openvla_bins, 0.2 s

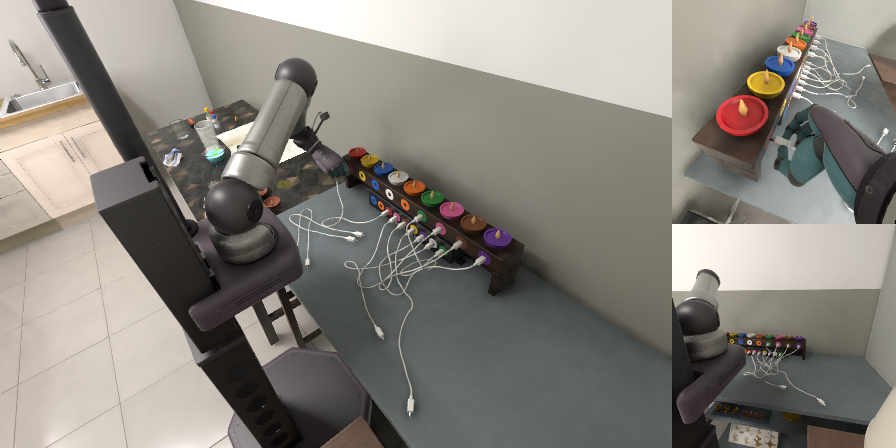R 34 -183 1282, 49 47 74, 55 49 -67, 1, tips 18 35 107, 18 59 109, 7 45 63, -10 42 56, -22 41 51. Base. Camera 801, -13 -75 -65

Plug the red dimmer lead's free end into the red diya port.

130 127 129 129 132 131 0 128 128 128 128 128 128 128 128 128 128 128 128 128 128 128 128 128 128
